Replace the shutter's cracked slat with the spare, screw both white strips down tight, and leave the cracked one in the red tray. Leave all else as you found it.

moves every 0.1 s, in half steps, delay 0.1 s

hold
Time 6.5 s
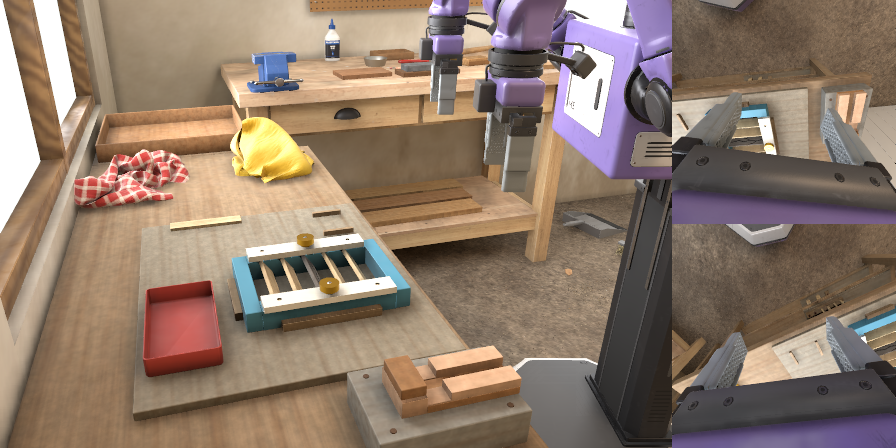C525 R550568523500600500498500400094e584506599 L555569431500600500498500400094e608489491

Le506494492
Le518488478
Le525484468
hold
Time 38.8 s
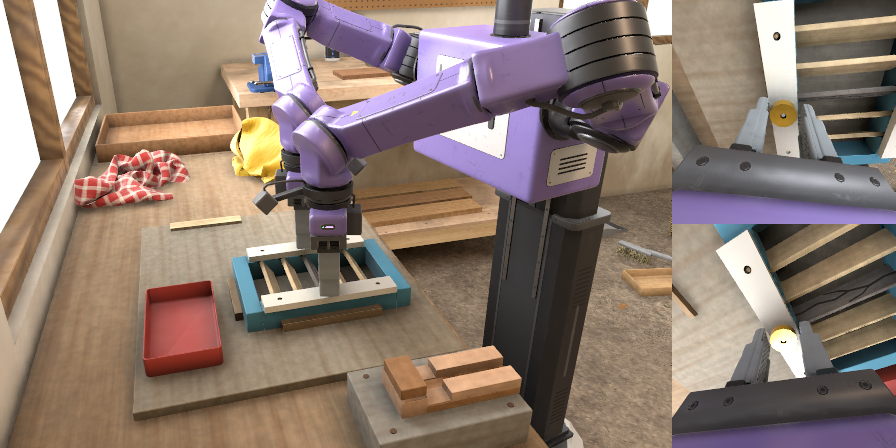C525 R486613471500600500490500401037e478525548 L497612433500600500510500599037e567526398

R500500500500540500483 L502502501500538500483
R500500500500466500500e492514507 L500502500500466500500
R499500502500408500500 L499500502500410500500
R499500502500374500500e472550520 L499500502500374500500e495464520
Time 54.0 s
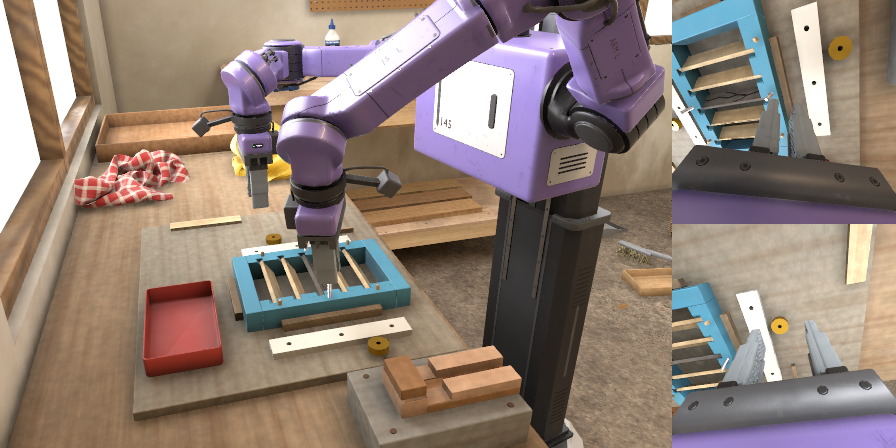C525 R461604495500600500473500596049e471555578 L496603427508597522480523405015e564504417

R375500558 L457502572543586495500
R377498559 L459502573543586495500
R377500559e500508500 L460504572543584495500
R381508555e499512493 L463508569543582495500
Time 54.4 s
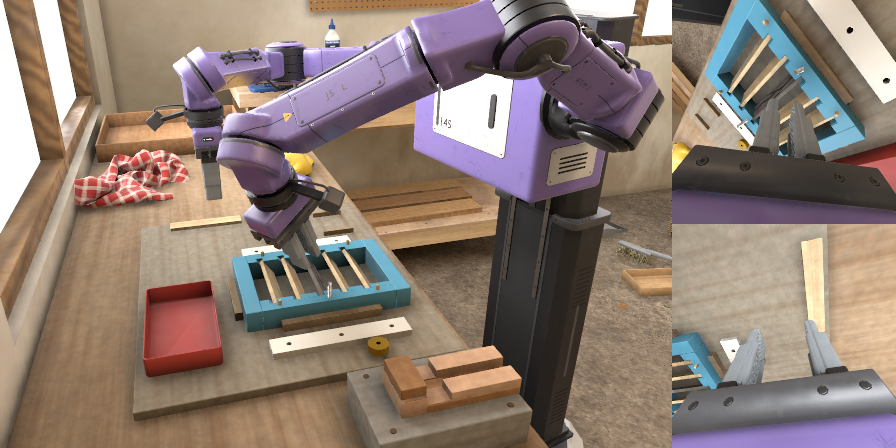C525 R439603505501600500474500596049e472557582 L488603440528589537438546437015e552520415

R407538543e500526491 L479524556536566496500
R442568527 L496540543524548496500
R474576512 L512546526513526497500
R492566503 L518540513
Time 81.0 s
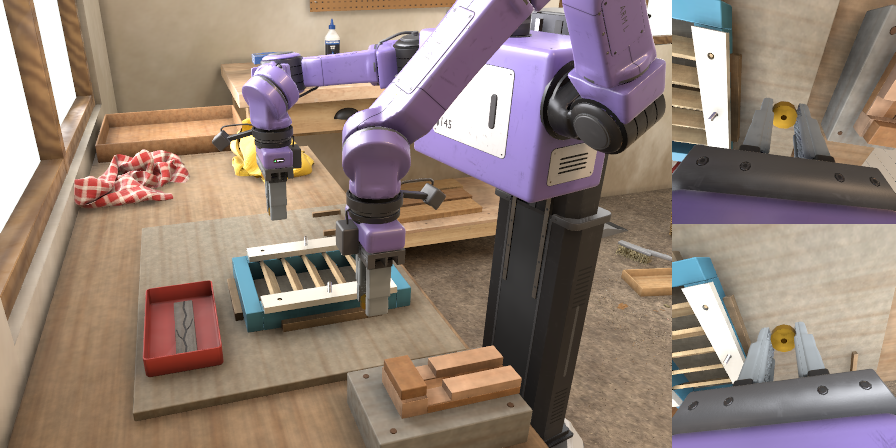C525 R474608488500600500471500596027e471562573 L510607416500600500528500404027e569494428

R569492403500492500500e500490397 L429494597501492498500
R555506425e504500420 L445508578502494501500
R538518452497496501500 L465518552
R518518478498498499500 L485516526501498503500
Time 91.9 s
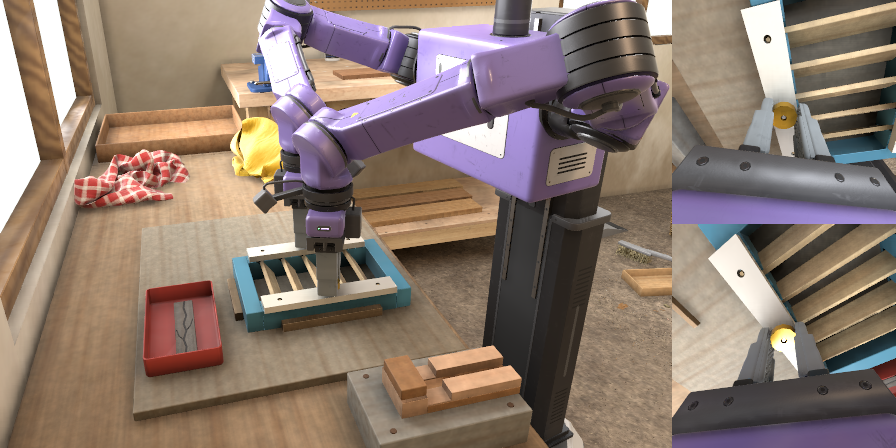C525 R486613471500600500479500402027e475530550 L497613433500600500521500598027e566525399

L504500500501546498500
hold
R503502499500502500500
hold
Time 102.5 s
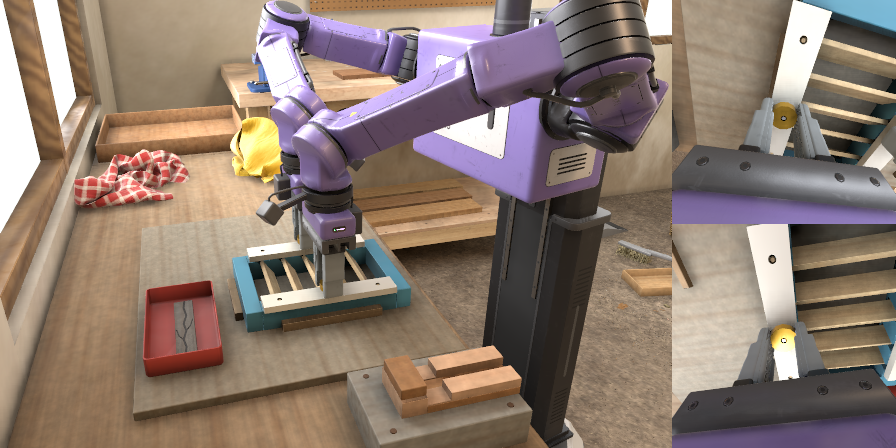C525 R486613471500600500511500401027e475533550 L497613433500600500489500599027e566524399

R504500500500632500500 L504500502501632498500
R504500500500592500500 L504500500501592498500
R504500500500546500500
R504500500500514500500 L504500500501514498500
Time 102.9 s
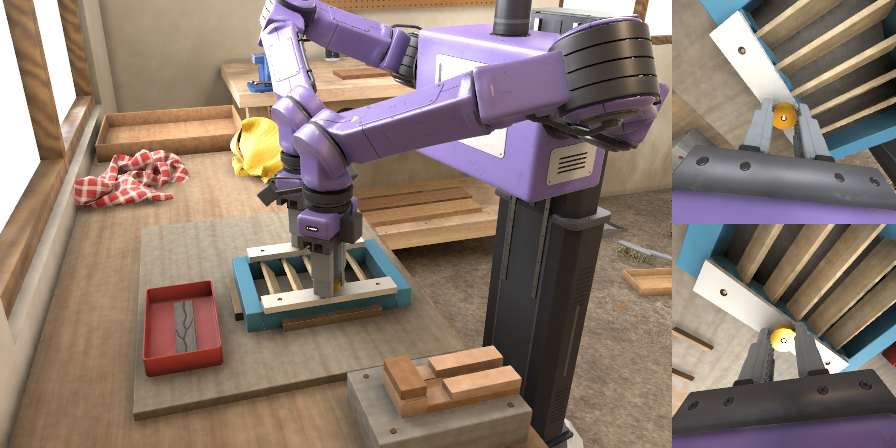C525 R486613471500600500453500411027e477527548 L497613433500600500546500589027e567529397

hold
hold
R503500499500500500500 L503500499500500500500
hold
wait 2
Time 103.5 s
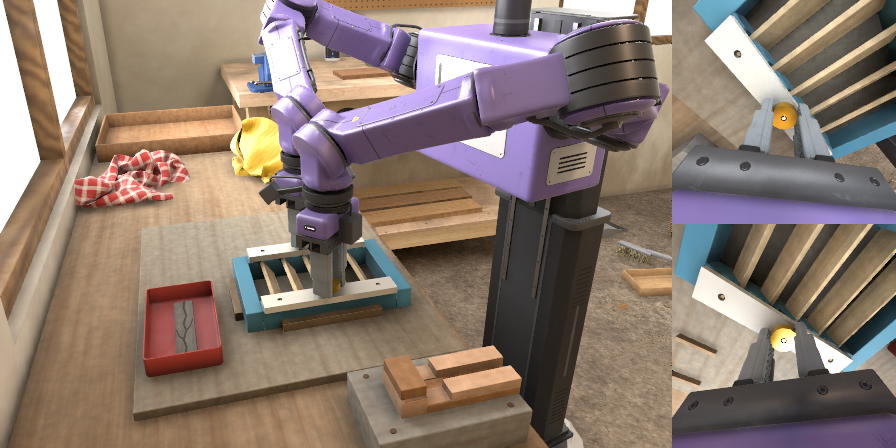C525 R486613471500600500450500413027e478526548 L497613433500600500550500587027e567530396

R503500499500450500510 L503500499501450498510
R504500500500402500500e483538512 L504500500501402498500
R503500499500368500500 L504500500500368500500
R500500500500360500500e479552514 L501500503500360500500e494456526
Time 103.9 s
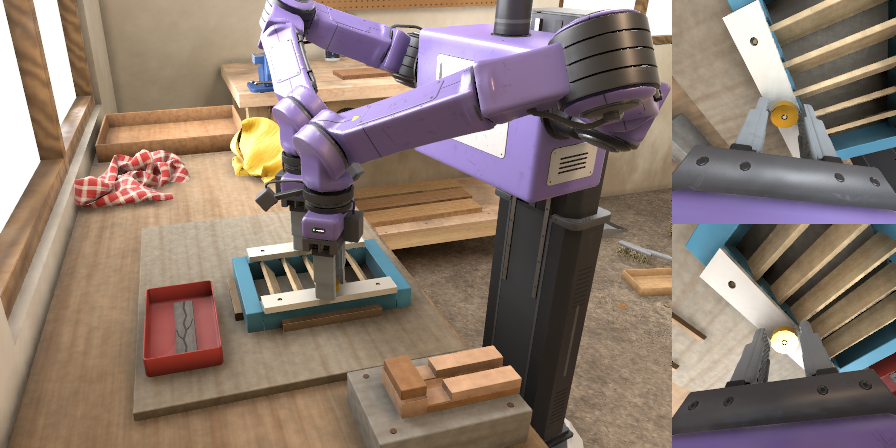C525 R487613471500600500483500401037e476528548 L497614433500600500517500599037e567527398

R499500502500360500500 L499498502500360500500
R500500500500360500500e485550513 L500498500500360500500
R500500500500360500500 L500500500500360500500
R500500500500360500500e489550508 L502500501500360500500
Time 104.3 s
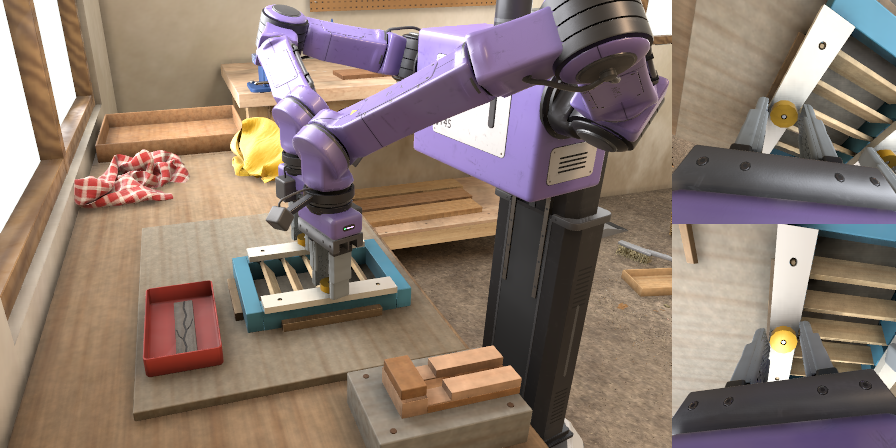C525 R487613471500600500564500423037e473537551 L497613433500600500437500577037e565519403

R500500500500362500500 L500500500500360500500
R500500500500362500500e492548507 L500498500500360500500e489458548
R500500500500360500500 L500498500500360500500
R500500500500360500500e496546504 L500500500500362500500
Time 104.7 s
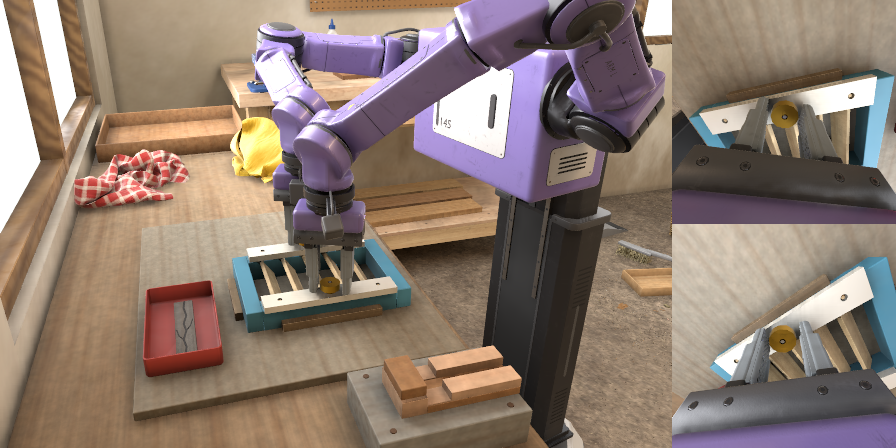C525 R487613471500600500600500497037e472545552 L497613433500600500400500502037e563511411

R500500500500360500500e497544501 L500500500501362498500
R500500500500360500500e499548502 L500500500501362498500
R499500502500360500500 L500498500500360500500
R500502500499360502500e501544503 L500500500498360499500
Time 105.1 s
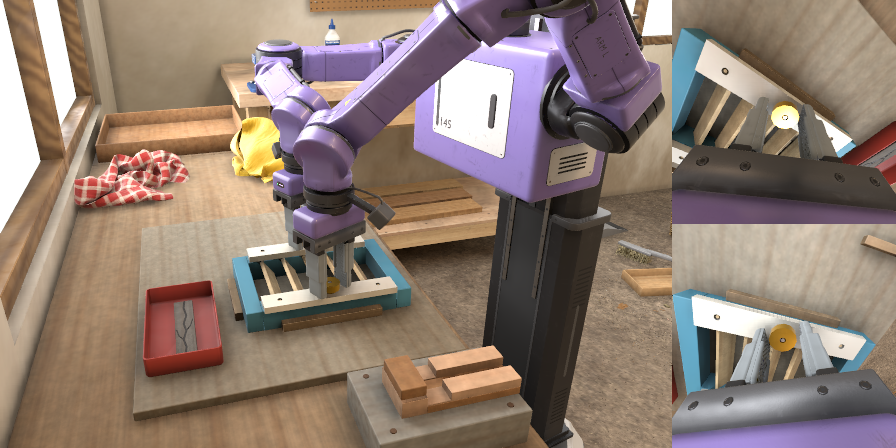C525 R487613471500600500567500574037e471553553 L497613433500600500432500426037e560504421

R500500500499362502500 L500500500500360500500
R500500500500362500500e504548502 L500500500500362500500
R500500500500360500500 L501498498500362500500
R500502500500360500500e506548501 L501500498500362500500
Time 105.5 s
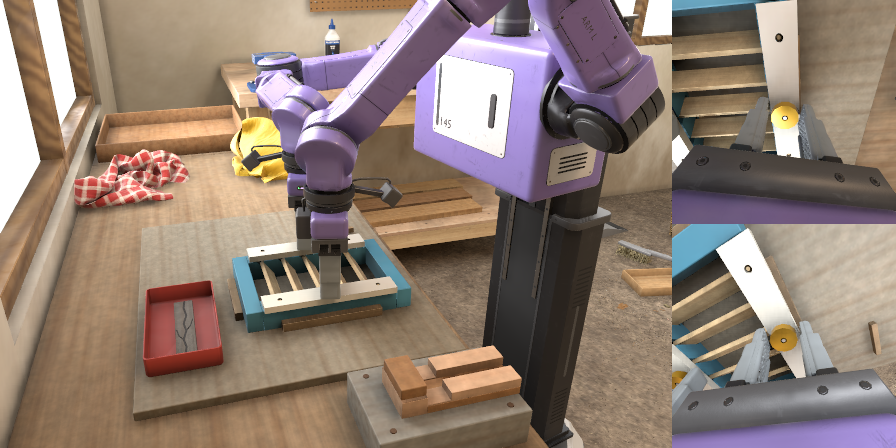C525 R487613471500600500489500599037e471560553 L497614433500600500512500401037e557500434

R500500500500360500500 L500500500500360500500
R502500501500368500500e508540497 L500500500500368500500
R502500501500408500500 L500498500500408500500
R503500499500462500483 L500498500500462500483
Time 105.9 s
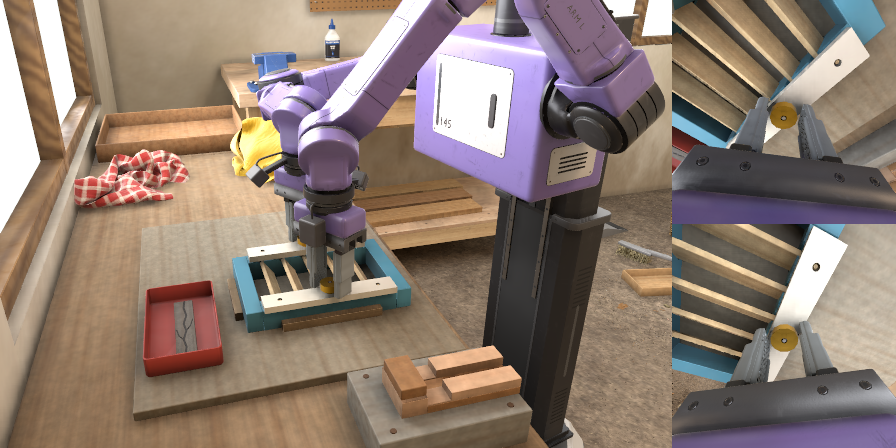C525 R487613471500600500419500559037e472567553 L497613433500600500581500442037e554498446

R501498498500534500500 L500500500500536500500
R502500496500590500500e495476502 L500500500500592500500
R501500498500626500500 L500500500500628500500
R501500498500638500493e494460499 L500500500500638500500
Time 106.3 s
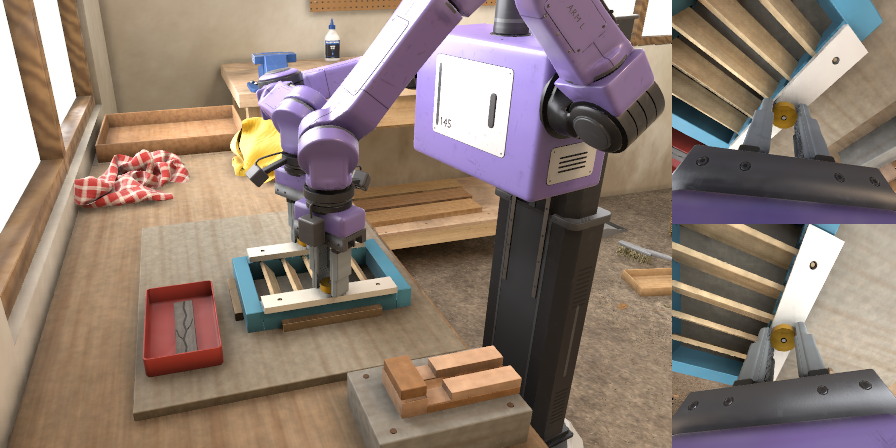C525 R487614471500600500434500575027e472567553 L497613433500600499566500425027e554498446

R501500498500642500500e495458497 L500500500500640500500
R501500498500642500500 L500500500501640498500
R500500500500640500500e497458496 L499500502501640498500
R500500500500640500500e498460499 L501500503501640498500
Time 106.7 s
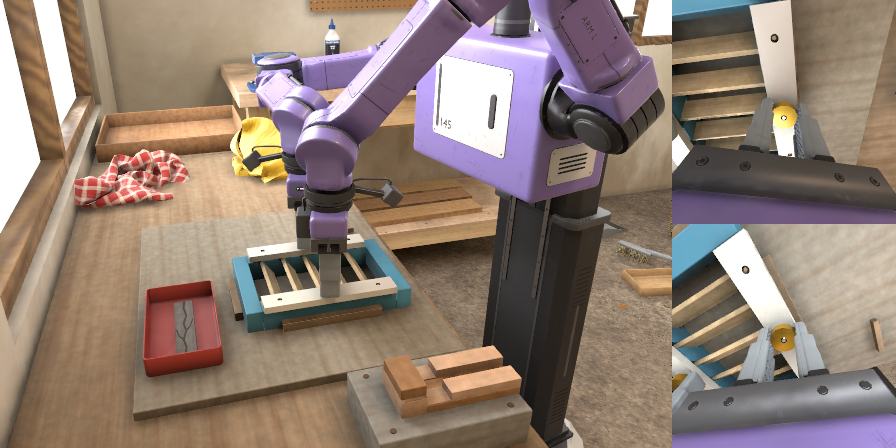C525 R487614471500600500524500597027e471558553 L497613433500600499476499403027e558500431

R500500500500640500500 L501500503503640499500e516530419
R502500501500640500500 L501500503503640499500
R502500501500640500500e502458496 L501500503503640499500
R502500501500640500500 L501500503503640499500
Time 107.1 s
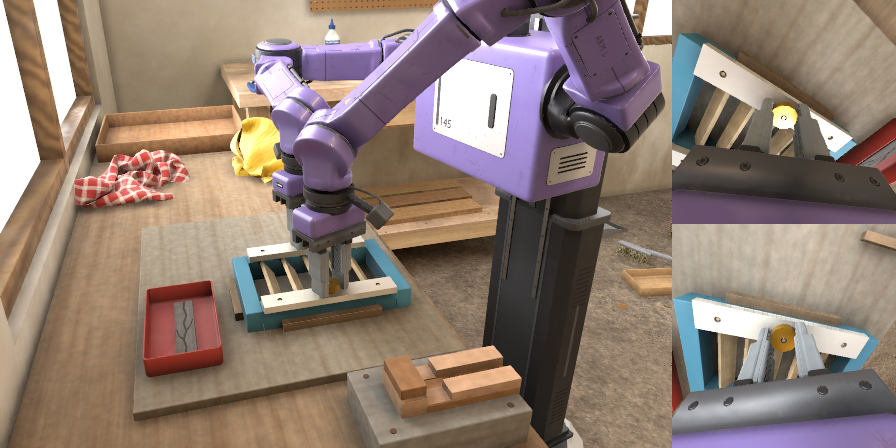C525 R487614470500600500584500555027e471552553 L497613433500600499416500445027e560504421

R502500501500640500500e504460497 L501500503501640498500
R504500502500640500500e505458494 L503500504501640498500
R504500502500640500500e507460490 L503500504501640498500
R504500502500640500500 L503500504503640499500
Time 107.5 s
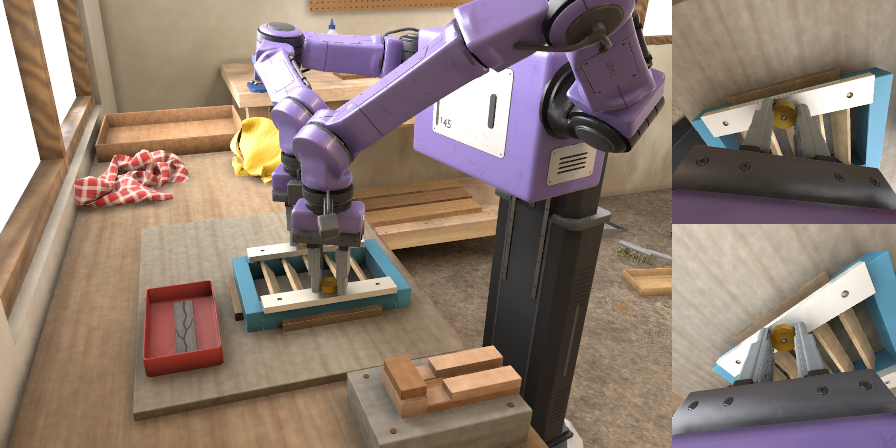C525 R486614471500600500593500462027e472543552 L497613433500600499407500537027e564513408

R504500500500640500500e511456487 L504500502503640499500
R504500500500640500500 L504500502501640498500
R506500501500640500500e513458488 L504500502500640500500
R506500501500640500500 L504500502500640500500
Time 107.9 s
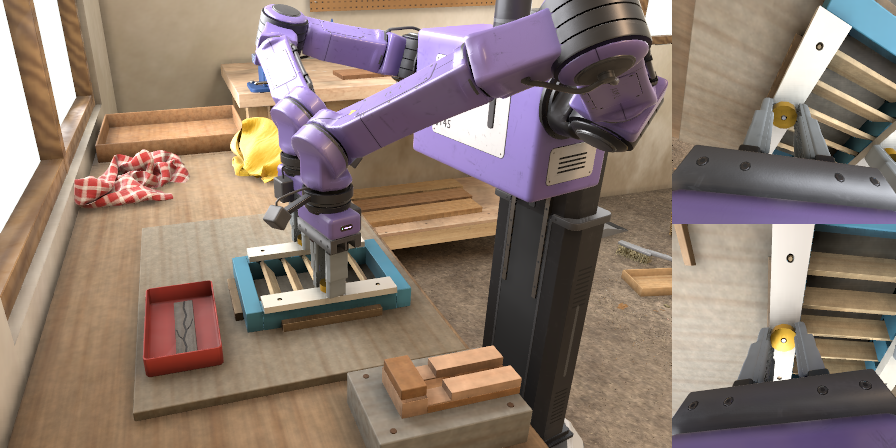C525 R486614471500600500532500405027e474534550 L497613433500600500468500595027e565521401

R506500501500638500500e518456487 L504500502501640498500e509550469
R507500499500630500500 L504500502501632498500
R507500499500592500500e513472491 L504500502501592498500
L504500502500548500500
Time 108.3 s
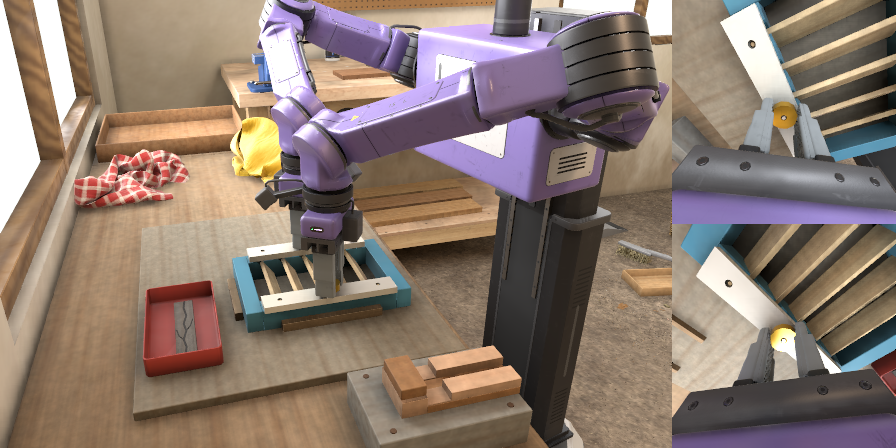C525 R486614471500600500462500408027e477528548 L497613433500600500538500592027e567528397

R505500498498514499500
hold
hold
R502498501500500500500
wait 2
